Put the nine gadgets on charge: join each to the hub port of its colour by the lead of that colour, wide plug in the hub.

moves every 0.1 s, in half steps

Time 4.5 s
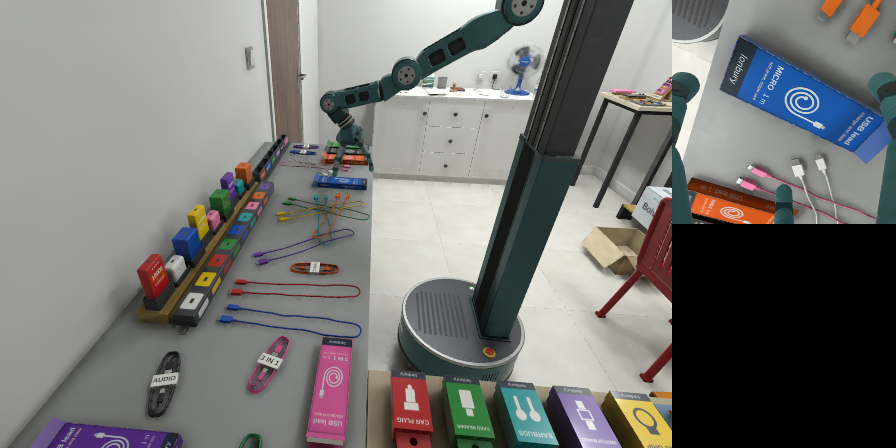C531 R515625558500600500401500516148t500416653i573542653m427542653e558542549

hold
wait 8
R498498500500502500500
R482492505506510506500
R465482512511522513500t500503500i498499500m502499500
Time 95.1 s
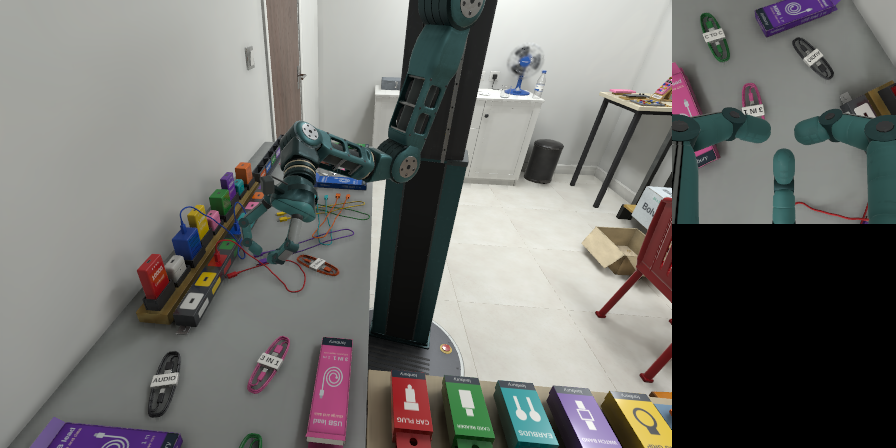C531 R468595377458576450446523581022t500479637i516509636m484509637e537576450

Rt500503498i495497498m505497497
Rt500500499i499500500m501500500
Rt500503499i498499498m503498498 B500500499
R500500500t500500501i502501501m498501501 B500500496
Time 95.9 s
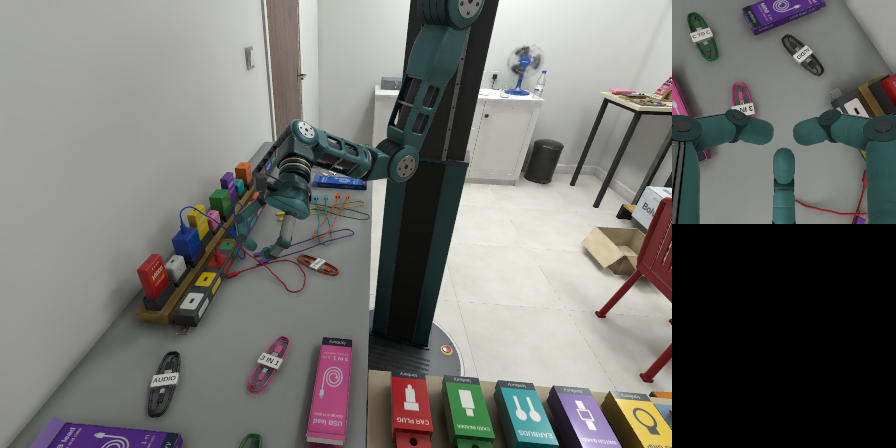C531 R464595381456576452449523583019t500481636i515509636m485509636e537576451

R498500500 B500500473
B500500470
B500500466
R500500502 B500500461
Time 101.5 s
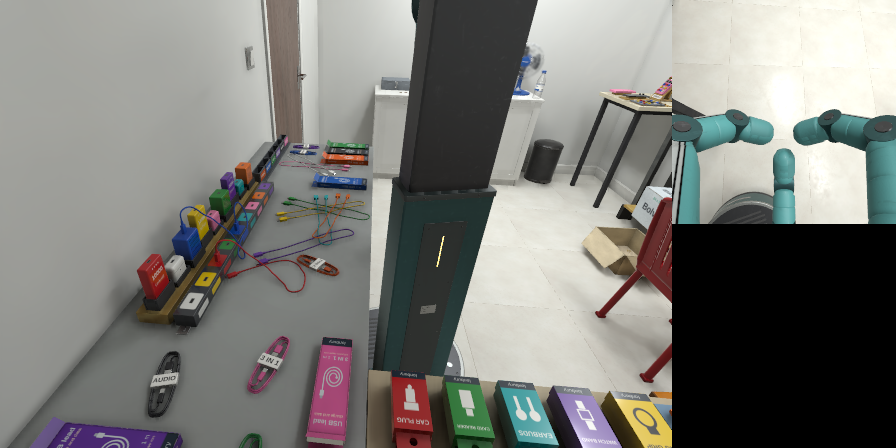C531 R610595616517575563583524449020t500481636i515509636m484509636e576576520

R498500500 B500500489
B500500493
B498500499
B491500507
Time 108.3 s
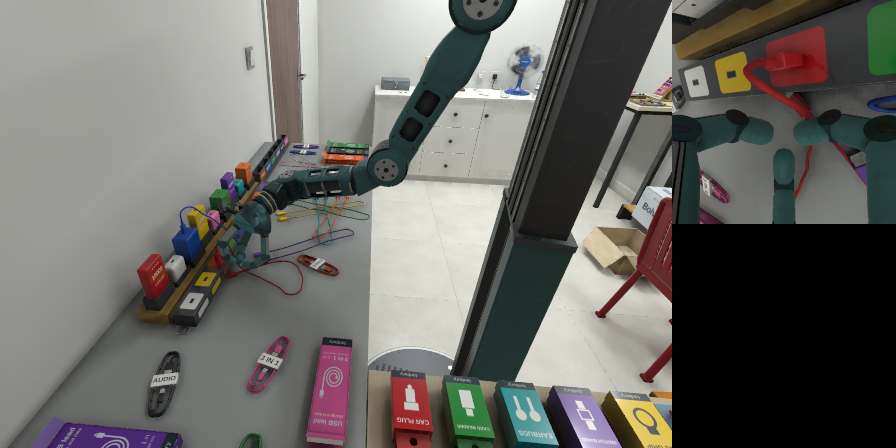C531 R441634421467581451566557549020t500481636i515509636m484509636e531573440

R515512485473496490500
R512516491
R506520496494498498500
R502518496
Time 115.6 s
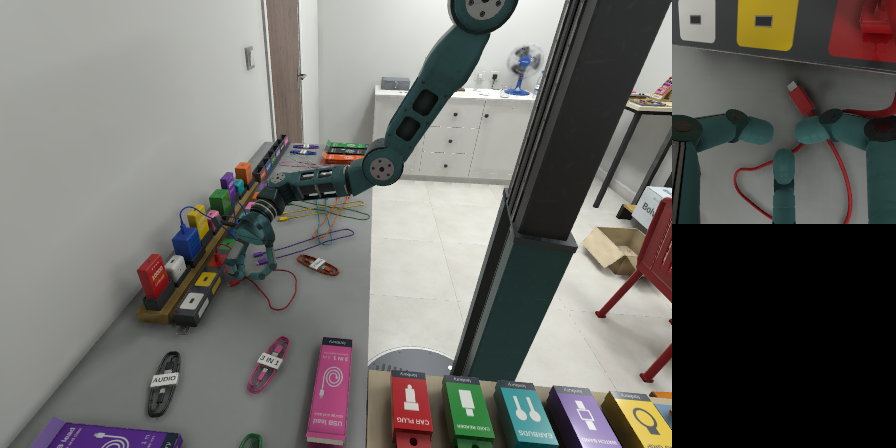C531 R446637413477586455546551573020t500481636i516509637m484509636e528572438

hold
hold
hold
hold
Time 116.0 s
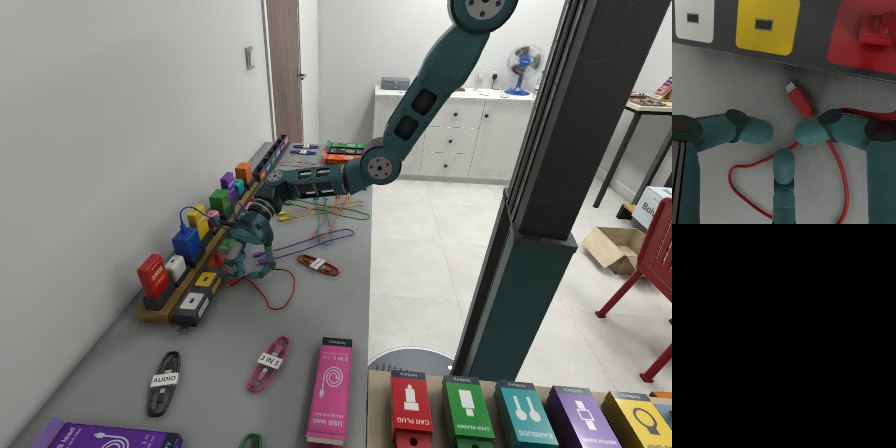C531 R445637414478588458543548577020t500481636i516509636m484509636e527572438

hold
R492498506501512512500
R483498515501522524500
R481496519504526530500
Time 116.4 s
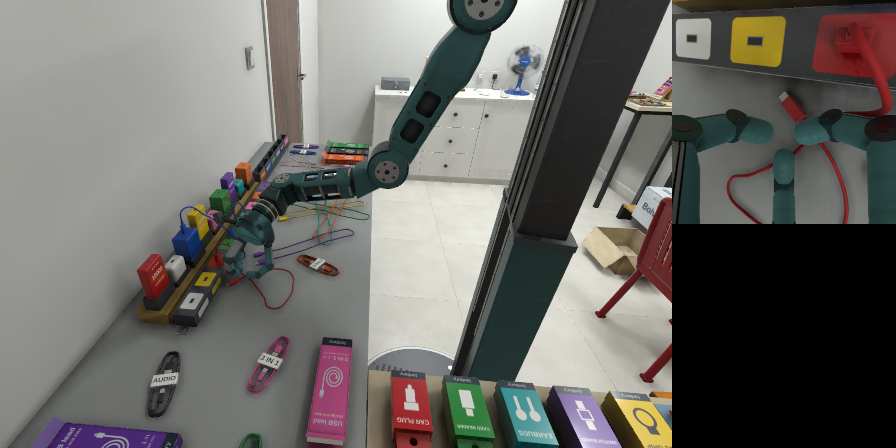C531 R443636416465585461545552573020t500481636i516509636m484509636e531573438

R479494519504528530500
R477496515504528532500
R479500515502526530500
R487510511501516518500
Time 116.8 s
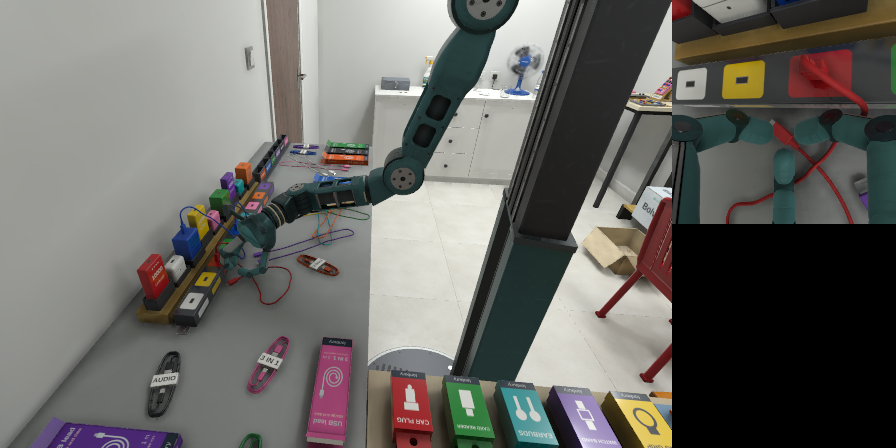C531 R438635420442576472546560565020t500481636i516509636m484509636e539576435

R496520504
R500516498
R506510494
R513504485500500500500
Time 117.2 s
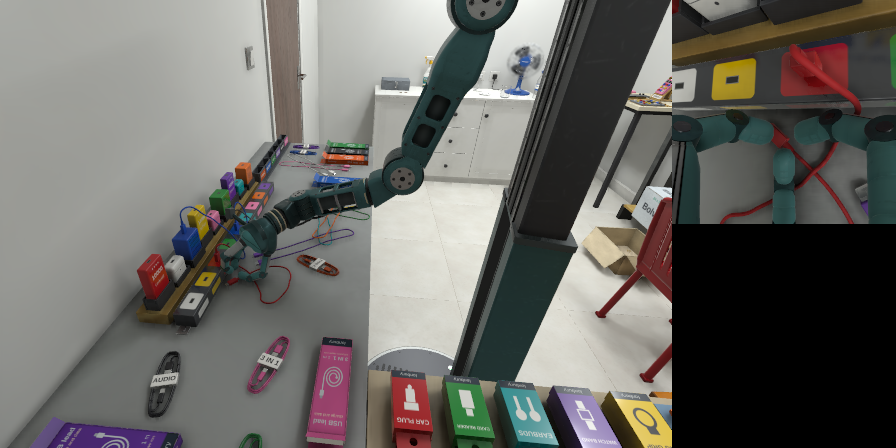C531 R438638419441576473547560565020t500481636i516509636m485509636e539576435

R521502479
R523502475
R519500479500500498500
R507494490495500484500
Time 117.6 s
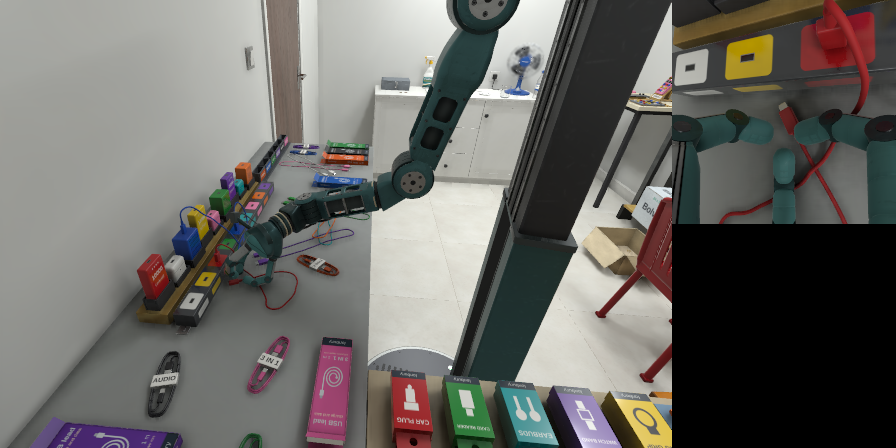C531 R442638415442577472548559565020t500481636i516509636m485509636e543578433

R494488504492502468500
R485486515490504461500
R487494515490504461500
R493498510492504472500
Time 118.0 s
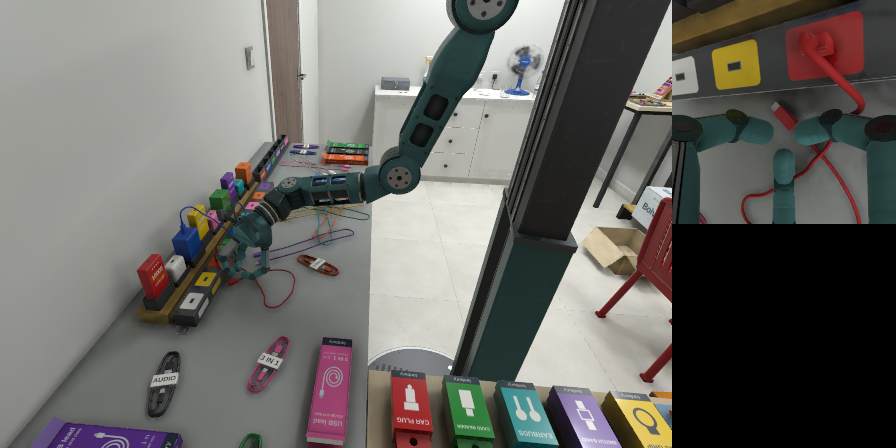C531 R441637417463587468563549560020t500481636i516509636m484509636e537576435

hold
R502500500500500498500
hold
R498498500502500504500
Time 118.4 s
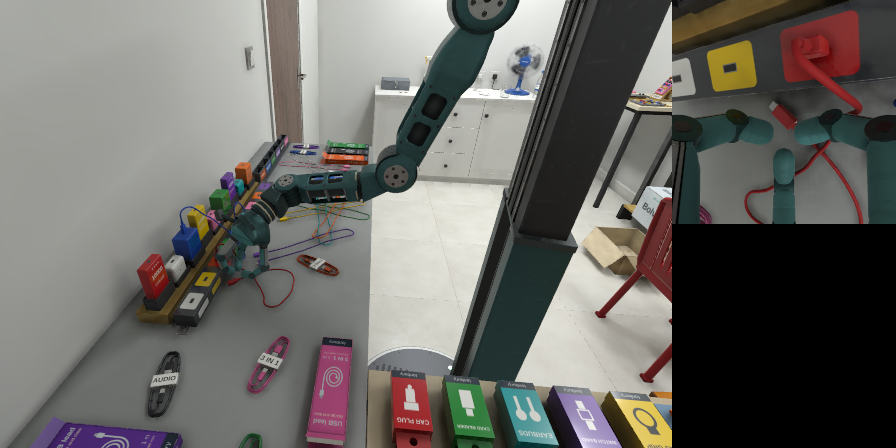C531 R441637417465588467564548560020t500481636i516509636m484509636e535575436

R492496506509504520500
R489494513516506537500
R489492515521508545500
R489492515521508545500
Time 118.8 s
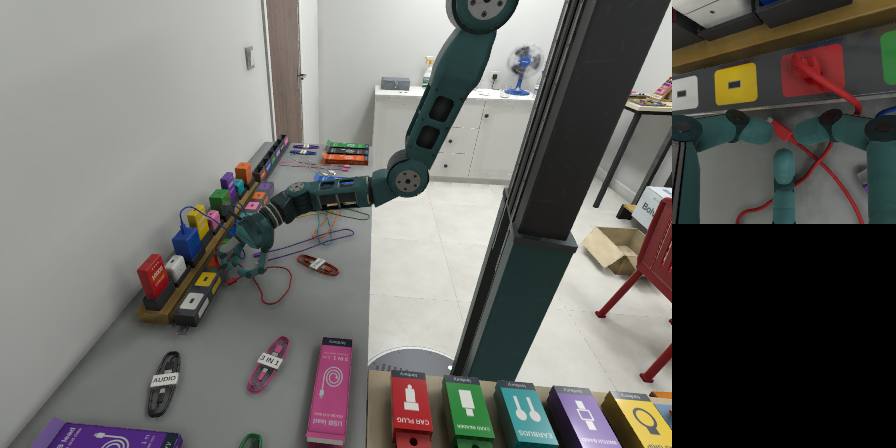C531 R438635420443579479554556563020t500481636i516509636m484509636e541577434

R493504510514506529500
R496518506
R498518500
R502512496
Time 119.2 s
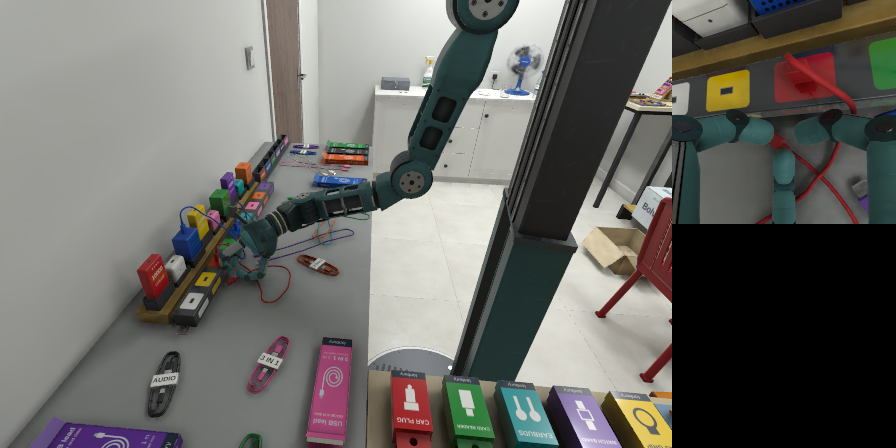C531 R437637421436575483550558564020t500481636i516509636m484509636e543577433

R509506487500500498500
R515504483498500496500
R517504481496502492500
R511504483493502486500
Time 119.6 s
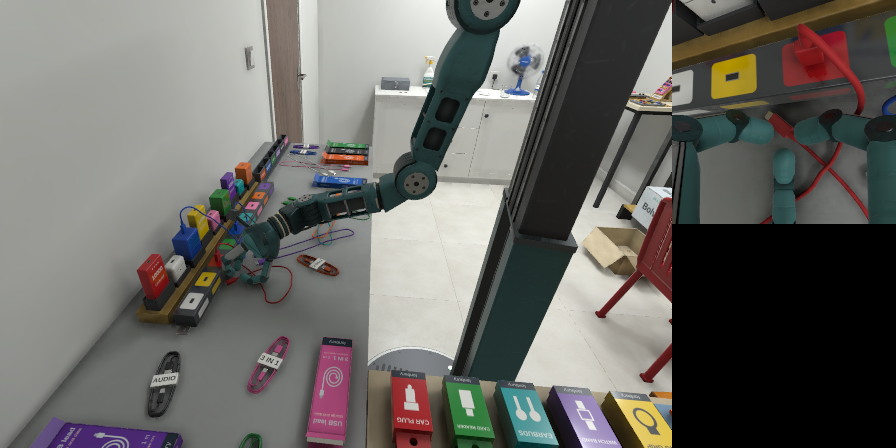C531 R440638417438577482553557563020t500481636i516509636m485509636e545578433

R503510490487502475500
R496514500482502467500
R494514504482502465500m498501501
R496512504486502471500
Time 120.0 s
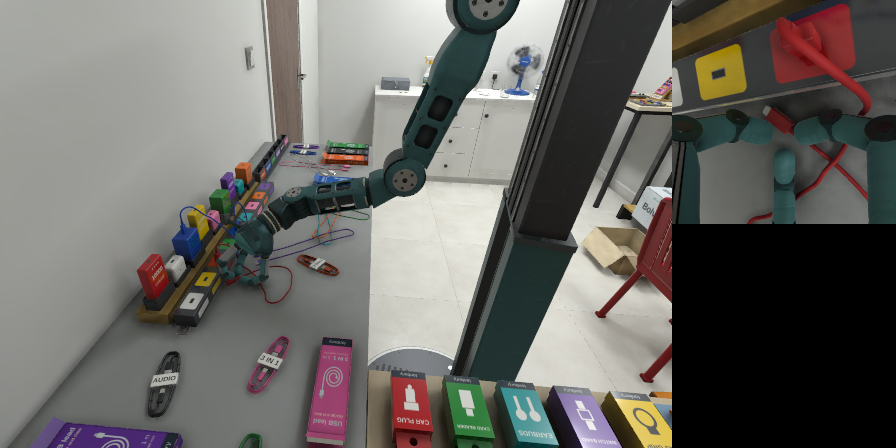C531 R440641417456586474566551556020t500481636i516509636m485509636e539576434

R498510504491502480500
R500506502495500490500
R502506500
R502508500500500500500t500503500i498499500m501499501
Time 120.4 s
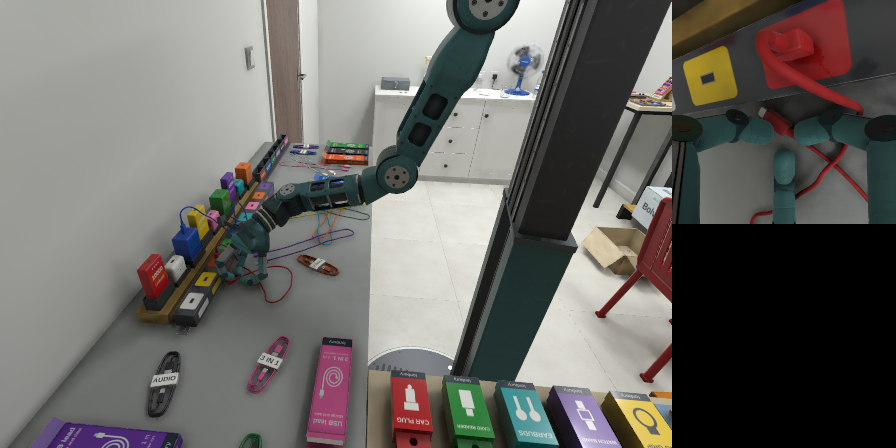C531 R440642417462588471569548554020t500482636i516509636m485509636e535575435

Rt500505500i496498501m503498501
Rt500505500
R500508500t500504500i496498500m504498500
Rt500504500i496497500m504498500
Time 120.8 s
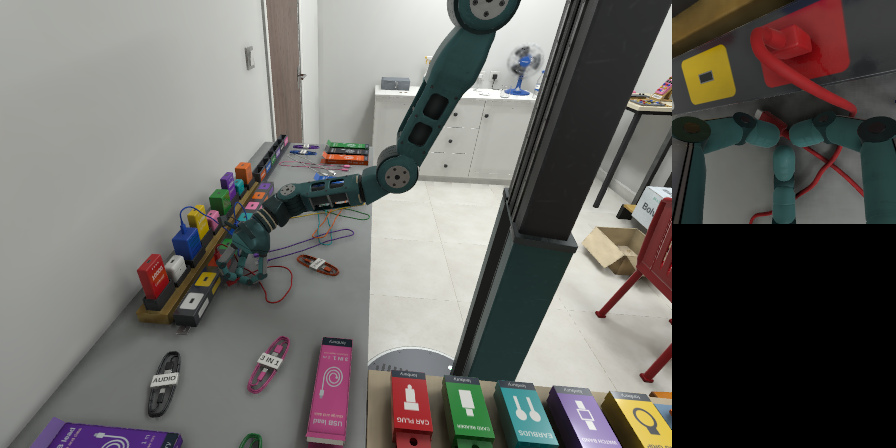C531 R440642417462588471570548554010t500487636i512507636m488507636e535575435

Rt500504500i496498500m504498500
Rt500504500i496498500m504498500
Rt500504500i498499500m504498500
Rt500504500i500500499m499500500
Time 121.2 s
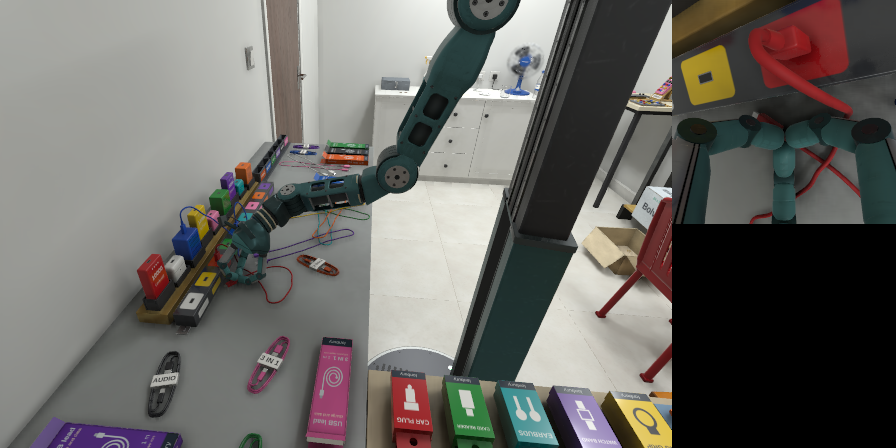C531 R440642417462588471570548554003t500492636i509505637m491505637e535575435

Rt500505500
hold
Rt500504500
Rt500504500
Rt500504501
Rt500502501
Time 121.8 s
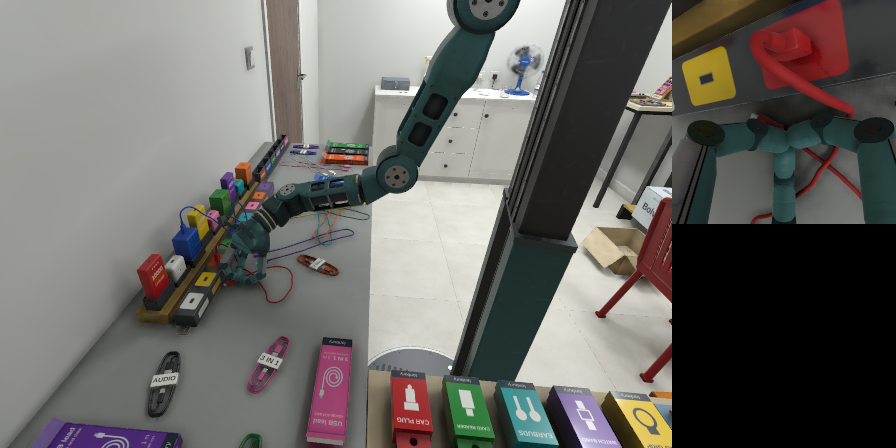C531 R440642417462588471569548554002t500497636i510506636m489506637e535575435

Rt500501499i496498498m504498498
Rt500503497i493496495m508496495
Rt500505496i491495493m510494493
Rt500504497i493496495m507496495
Rt500502499i496498498m504498498
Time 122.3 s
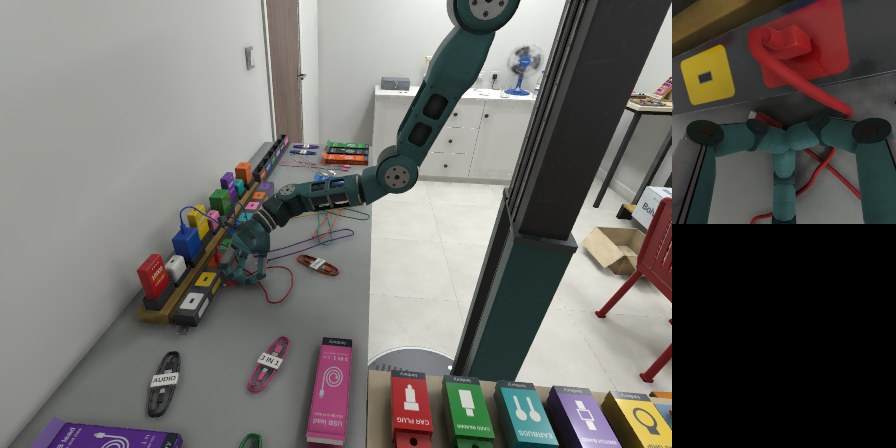C531 R440642417462588471570548554000t500496635i509505635m492505635e535575435

Rt500503499
Ri495497497m505497497
Rt500504498i494497496m506497496
Rm506496495
Rt500505497i493496495m507496495
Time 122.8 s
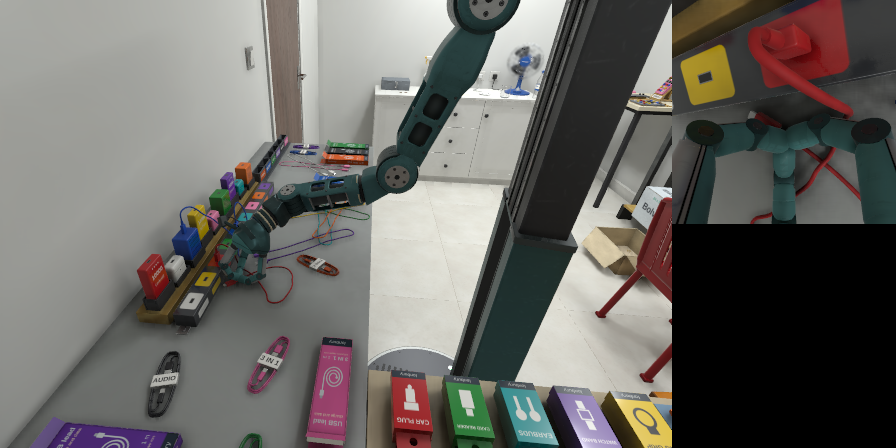C531 R440642417462588471570548554000t500496635i509505636m491505636e535575435

R500500498t500503498i495497496m505497496
R500494498t500502499i497498498m503498498
R500486498t500503499
R500478500i496497497m505497497
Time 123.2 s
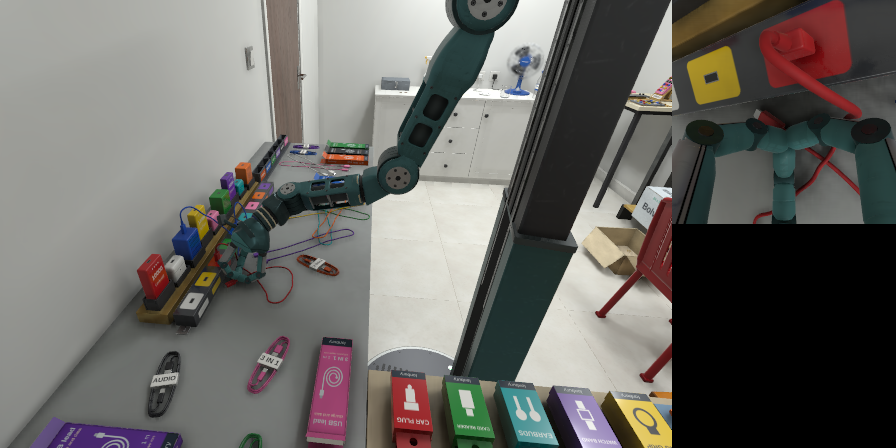C531 R440640417462588471570548554000t500496635i509505636m491505636e536575434

R500472500t500504498i495497496m505497496
R500472502t500505497i494496495m506496495
R498480500i493496495m507496495
Rt500506496i493496494m508496494
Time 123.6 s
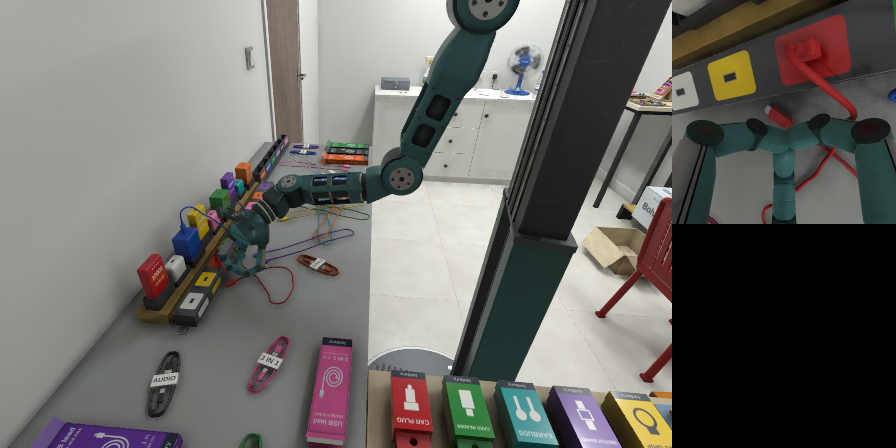C531 R440636417462588471569548554000t500496635i509505636m491505636e537576434

R500500500i492495494
hold
hold
hold
R500494500t500504497i494496495m507496495
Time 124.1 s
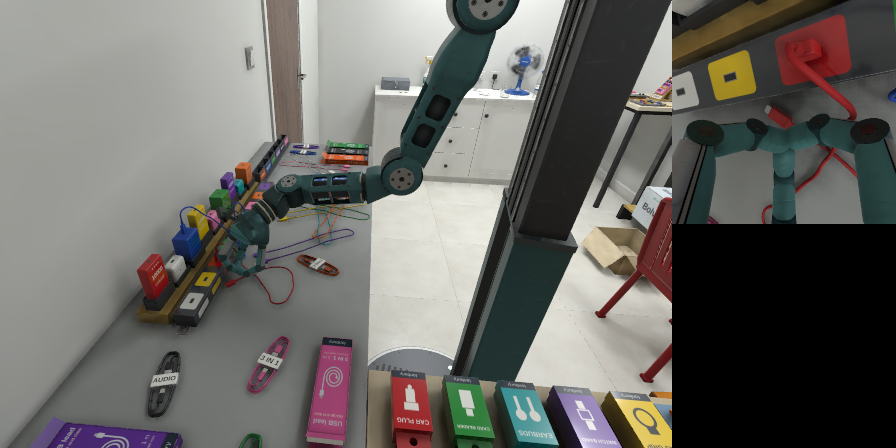C531 R440636417462588471569548554000t500496635i508505636m492505636e537576434

R500490500500502498500t500497499i499499497m501499497
R500490500t500489501i505503500m495503500
Rt500486502i507504501m493504501
R500500500t500489502
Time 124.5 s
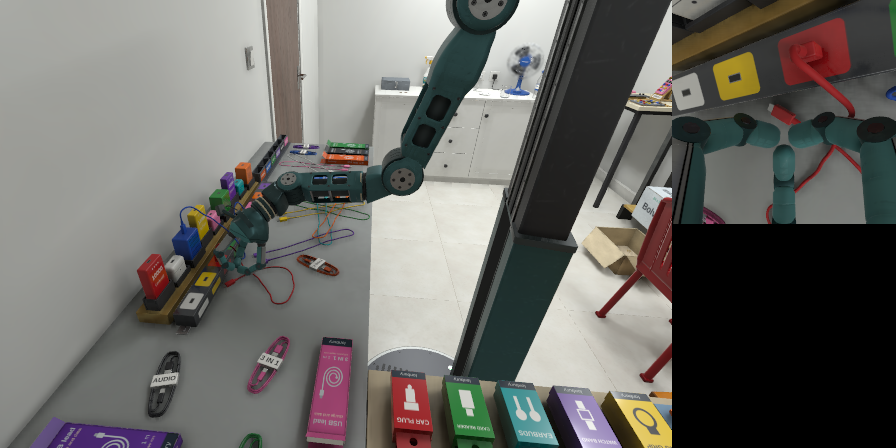C531 R440634417462588471570547553013t500485637i513507636m487507636e538576434

hold
Ri502501500m498501500
hold
hold
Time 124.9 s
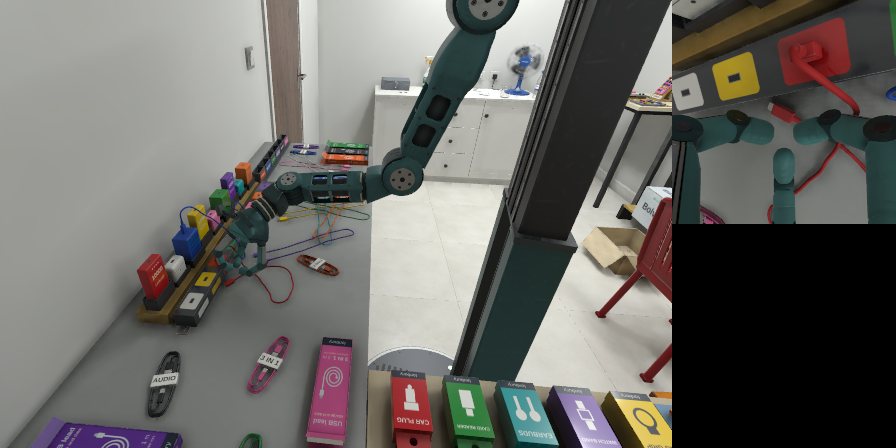C531 R440634417462588471570547553019t500482637i515509636m485509636e538576434

hold
hold
R502502494482490497500
R503506490466480494500
R501506490457476492500
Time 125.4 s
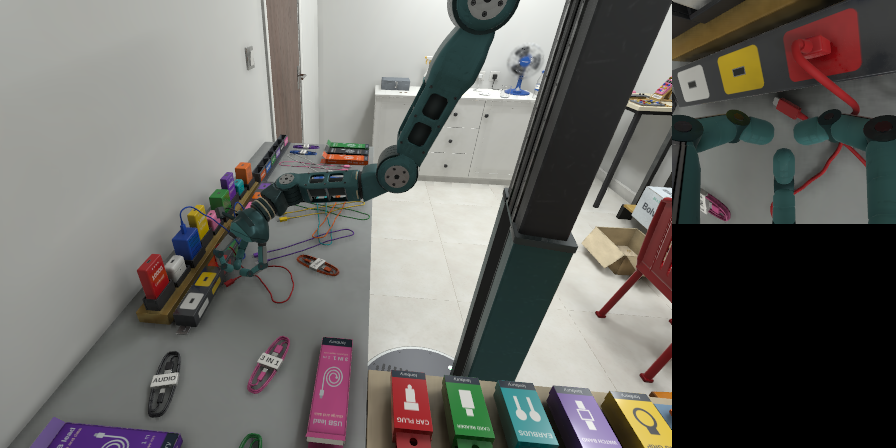C531 R441635416466585459568552552019t500482637i515509636m484509636e534575436

R501506490459478492500
R500512492474486496500
R502518496488494499500
R506518496
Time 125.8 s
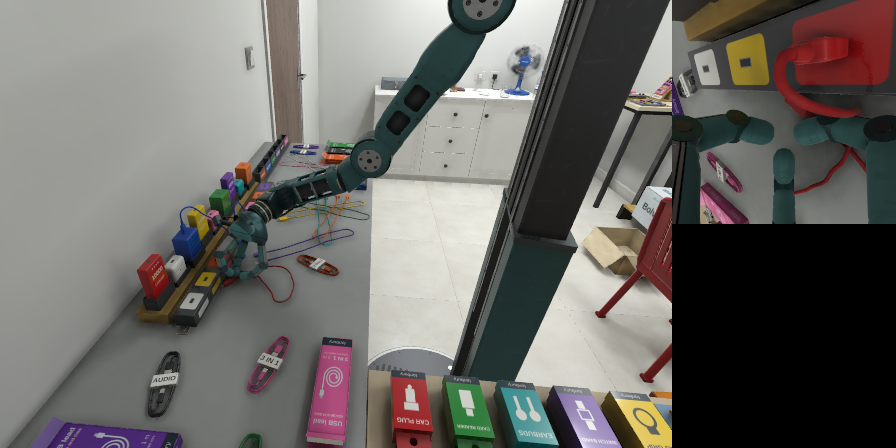C531 R441637414474576440564560548019t500482637i515509636m484509636e521568442

R508512496
R511506489
R517504485
R521502481
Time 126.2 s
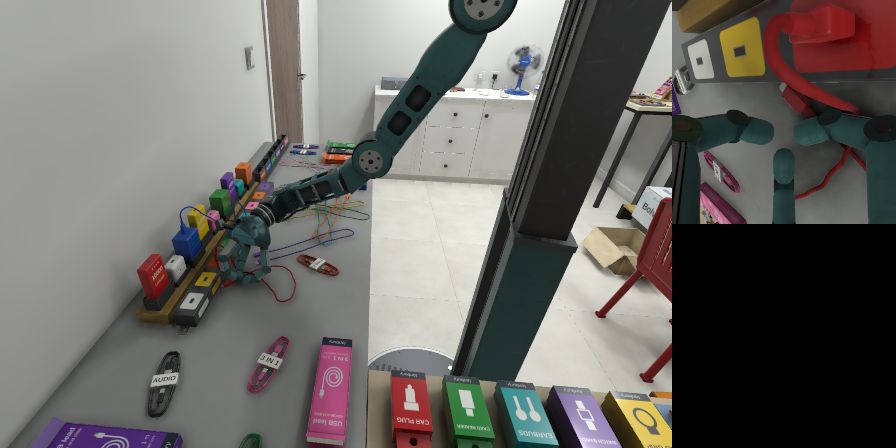C531 R442638412474576440564560548019t500482637i515509636m484509636e523570441

R525500479
R525500479
R521500483500500500500
R513502487i501501501
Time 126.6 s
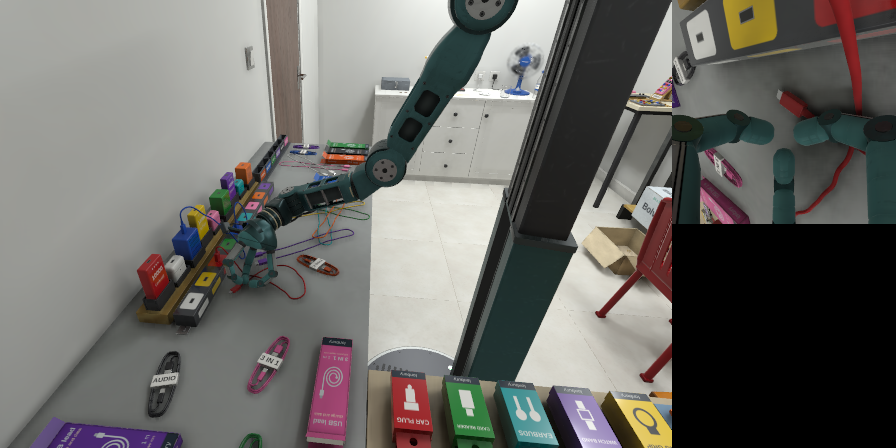C531 R447638408474576440564560548019t500482637i515509636m484509636e530573438

R508500492502498500500
R498494502514488505500
R491488511531476512500
R481488517539470516500
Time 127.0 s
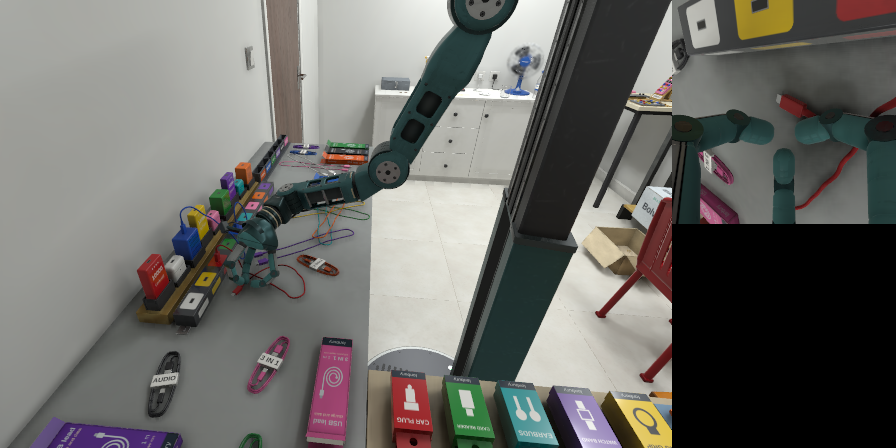C531 R448637408476581446557557560020t500482637i516509637m484509636e531573437

R481494517537470516500
R487498513525482511500i499500500
hold
hold
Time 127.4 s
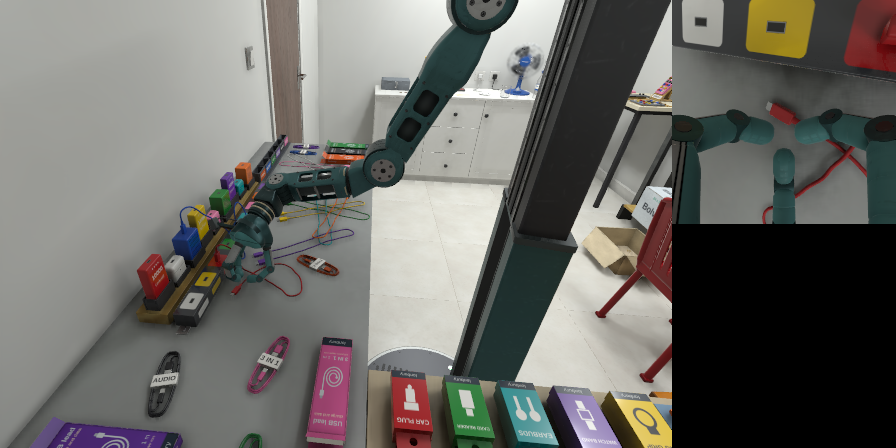C531 R445637411476588459544548576020t500482637i516509637m484509636e528572437

hold
hold
R508490504505498488500
R515480509513500475500t500498500i501501500m498501500
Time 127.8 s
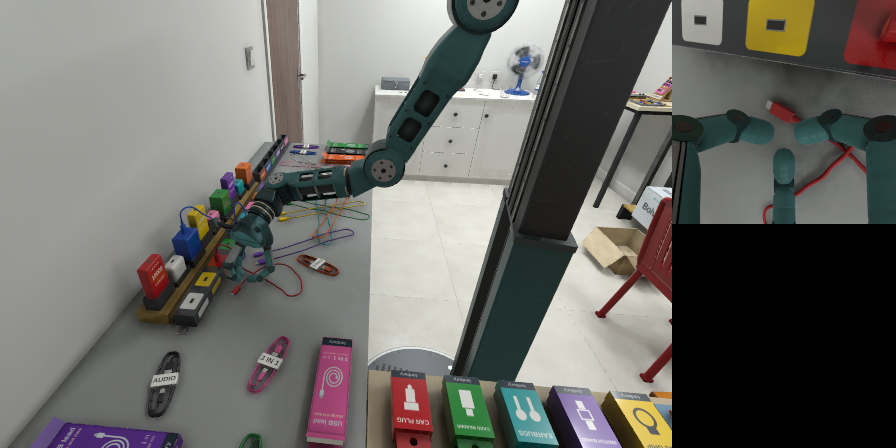C531 R446636411478589460545546577020t500482637i516509637m484509636e528572437

R509478518526510466500
R499486524536520464500m499501500
R487492523535522474500
R483496517527520484500
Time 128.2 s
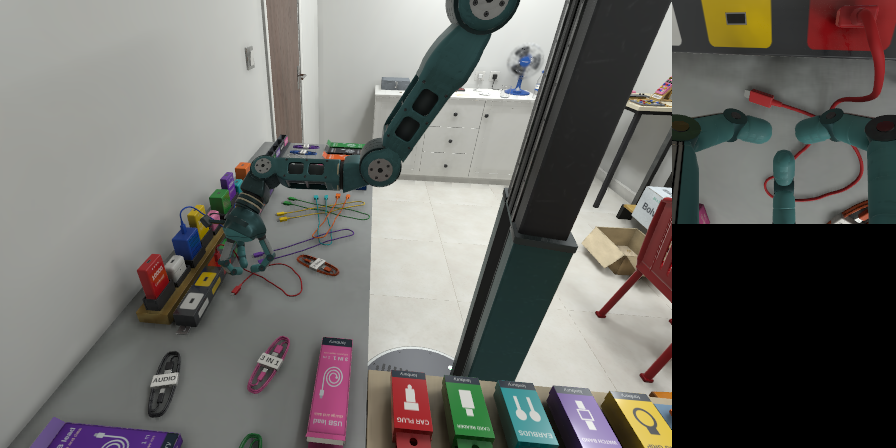C531 R446633416496598480560518578023t500480637i517510637m483510636e524571435

R488500509516512493500
R494500504
R502502502502500500500
R502500500
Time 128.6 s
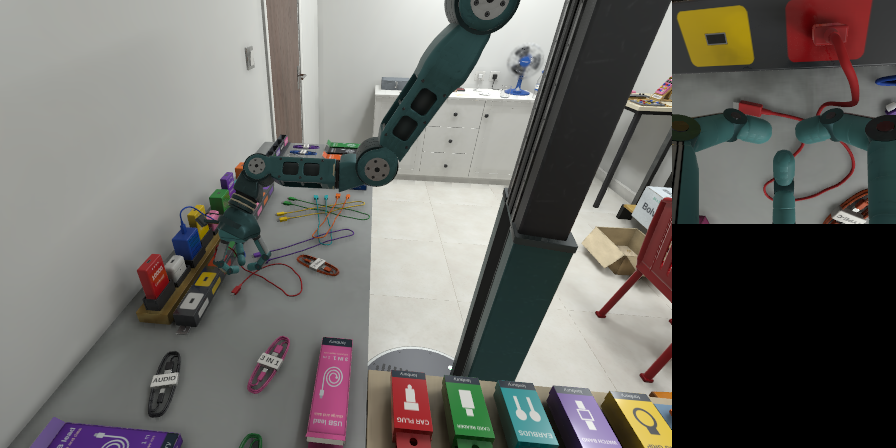C531 R445633418498599488565511575023t500480637i517510637m483510636e523570433

hold
hold
hold
R500514500
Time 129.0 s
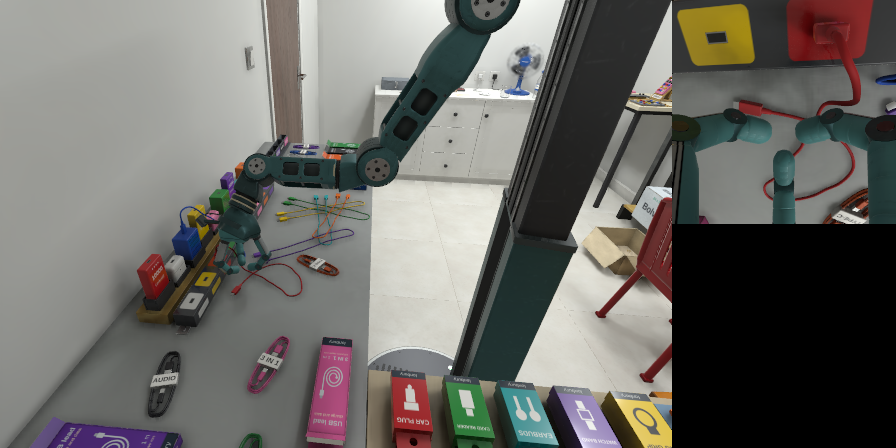C531 R445633417498599488565510576023t500480637i517510637m483510636e523570433

R500526498
R500532496
R498532494
R498532496500500502500
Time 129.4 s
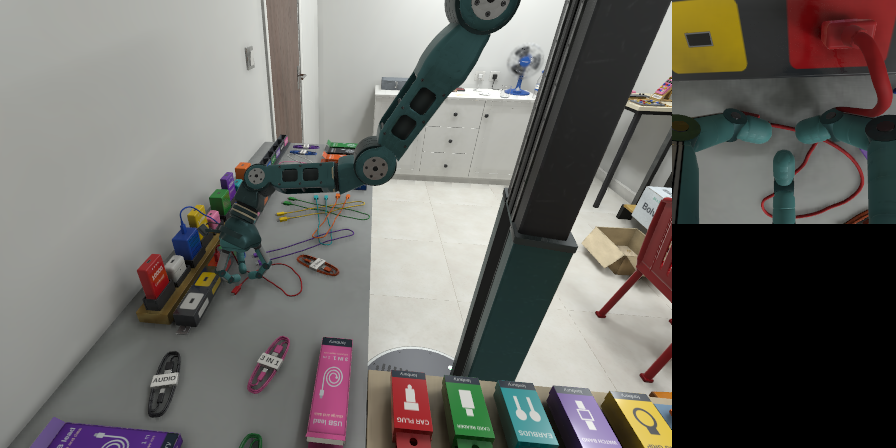C531 R445640417498599488565510575023t500480637i517510637m483510636e522569433

R498530496
R500518498
hold
hold
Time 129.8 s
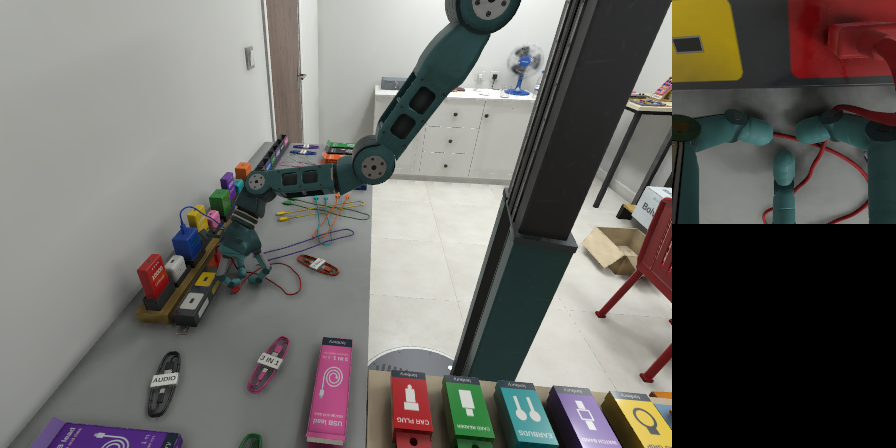C531 R444643416497599488565511575022t500481636i517510637m483510636e521569433

hold
Rt500504501i496497500m504498500
hold
Rt500504501i495497500m504498500
Rt500504501i495497500m504497500
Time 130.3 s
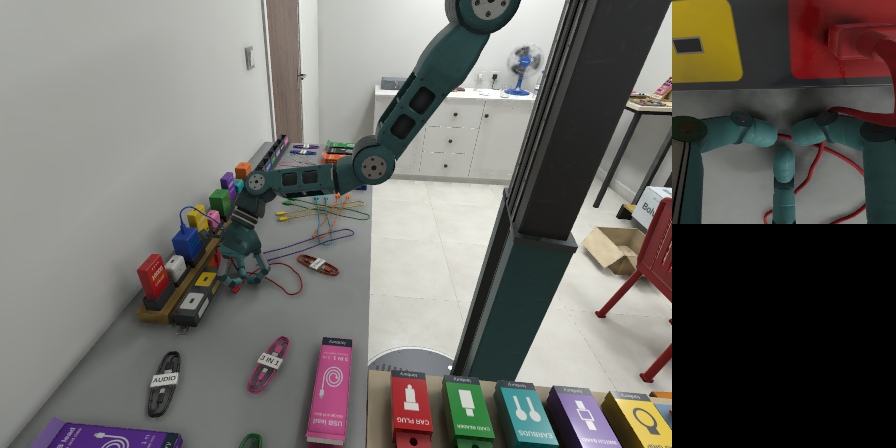C531 R444643416497599488565511575014t500485636i513508637m486508636e521569433

Ri495497500m504498500
R504504498t500504501i495497500m504497500
Rt500504500i495497500m504497500
Rt500505500i495497500m504497500
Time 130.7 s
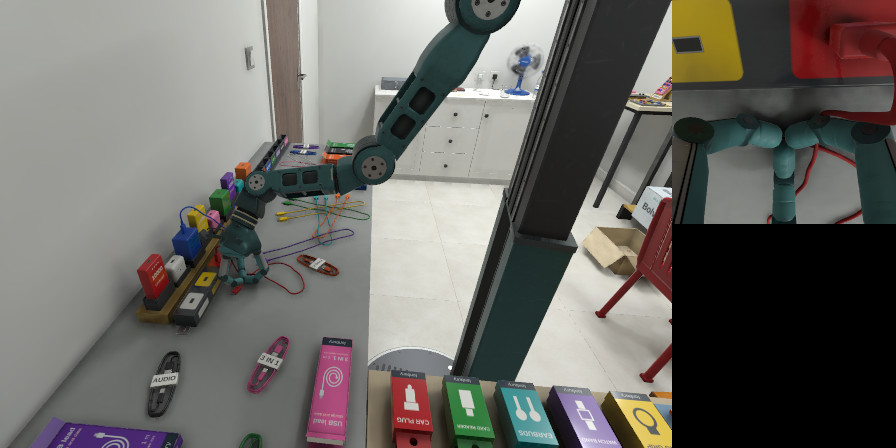C531 R444643416497599488565511576004t500489637i508505637m491505637e521569433

R502504500t500505500i495497500m504497500
Rt500505499i495497499m505497499
Rt500506499i499499499m501499499
Rt500502498i497498498m502499498
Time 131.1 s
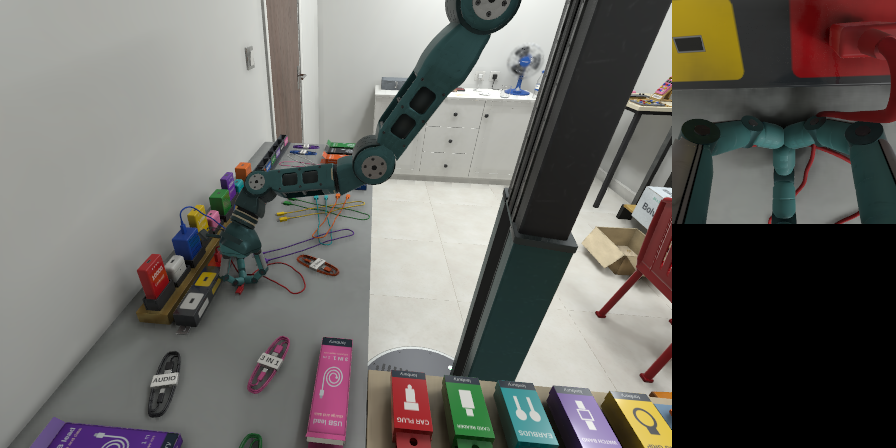C531 R444642416497599488565511576000t500492638i507504638m492505638e521569433

Rt500505496i494496495m506497496
Rt500506495i490494493m509495494
Rt500508494i489493491m511493492
hold
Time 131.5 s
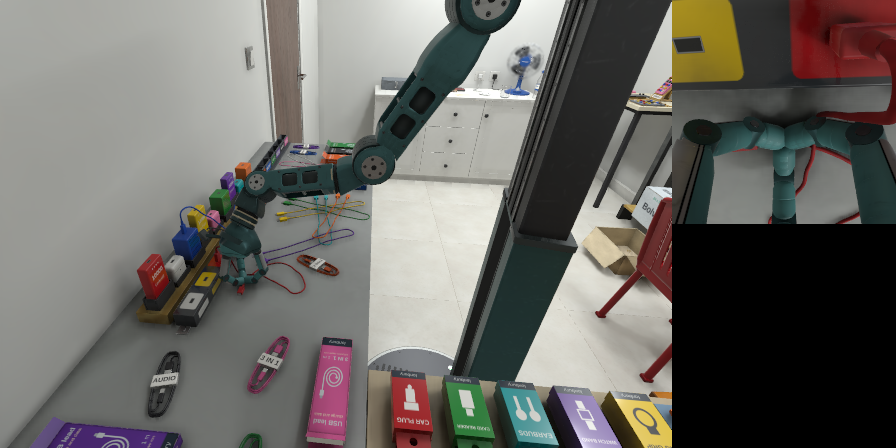C531 R444643416497599488565511576000t500494638i506504638m492505637e521569433

hold
hold
hold
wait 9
R508506492500504498500
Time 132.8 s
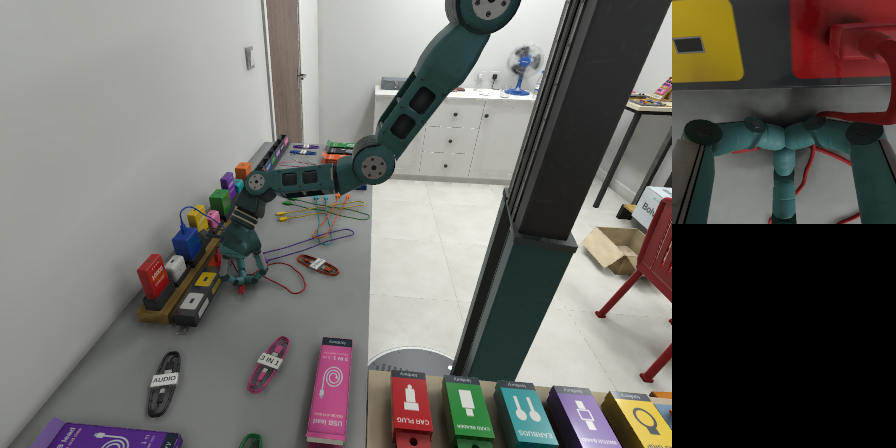C531 R444643416497599488565511575000t500494637i507504638m492505637e521569433

R511506483500508498500
R518506471500512500500
R524506459500514500500
R529506446500518498500
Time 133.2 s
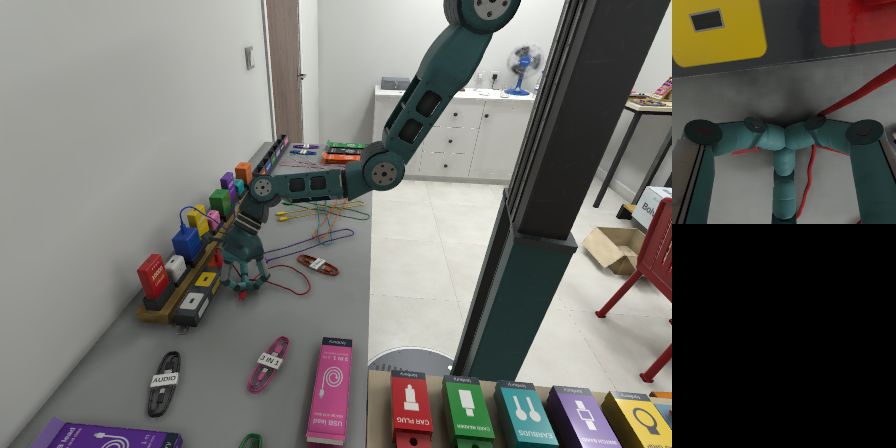C531 R447643410496599489571511570000t500494637i507504638m492505637e526571431

R532506438498522498500
R535506440498522498500
R531506448498520498500
R524506463500514498500
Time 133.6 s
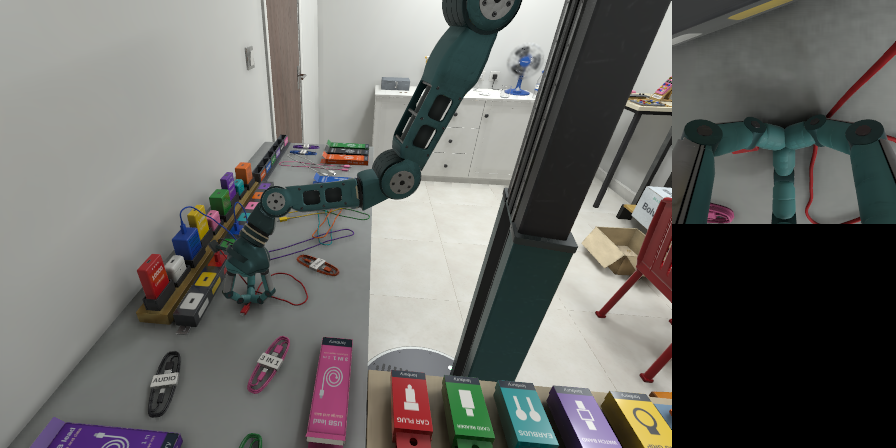C531 R452643400494599489580511559000t500494637i507504638m492505637e533574427

R517506475500510498500
R513506483t500498498i497498497m503498497
R510506491t500482503i513507503m488507503
Rt500471506i524514506m477513506
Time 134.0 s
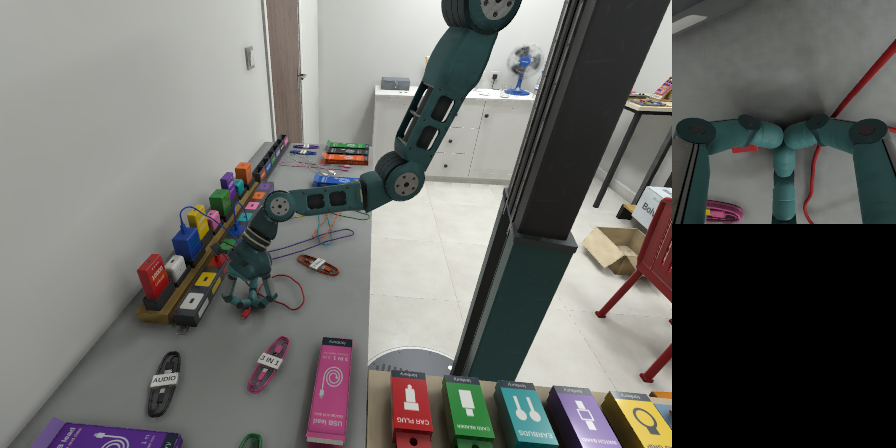C531 R453643397494599489582511557010t500485639i510506637m488507638e535575425

Rt500474505i526515505m475514506
Rt500484502i526515505m480511504
Rt500494500i522513504m485509503
R504512504i519511504m488507503
